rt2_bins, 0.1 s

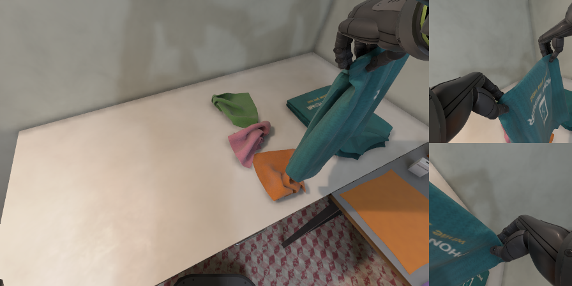R 544 -380 1272, 31 -1 -95, 81 52 26, 2, tips 16 27 105, 18 43 106, 2 40 106, -11 38 102, -24 74 92. L 391 -215 1270, 36 -33 -87, -92 -30 -26, 3, tips 11 -27 105, 18 -43 106, 7 -42 106, -11 -41 103, -23 -40 92. Base. Head 0 52. Camera 128 -1 1411, 62 0 -79, 0 -100 0

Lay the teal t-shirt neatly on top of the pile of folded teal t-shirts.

0 128 128 128 128 128 128 255 128 128 128 128 128 128 128 128 128 128 128 128 128 128 128 128 128 128 128 128 128 255 128 128 128 128 128 128 128 128 128 128 128 128 128 128 128 148 114 121 128 128
